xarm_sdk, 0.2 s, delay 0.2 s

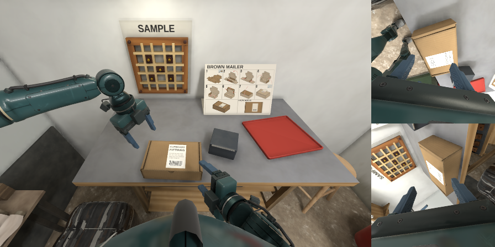R 344 -55 988, 80 43 -41, -46 2 -89, 80. L 466 147 1048, -2 -25 -97, 85 -52 12, 80. Base. Head 0 42. Camera 113 0 1425, 74 0 -67, 0 -100 0
right.set_servo_cartesian([343.6, -55.1, 988.0, -114.9, 12.3, -67.3])
right.set_gripper_position(620)
left.set_servo_cartesian([465.6, 146.7, 1047.8, 172.9, 13.0, 57.1])
left.set_gripper_position(620)
base.move(0.0, 0.0, 0.0)
head.move(0.0, 42.1)

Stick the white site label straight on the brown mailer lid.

finish()
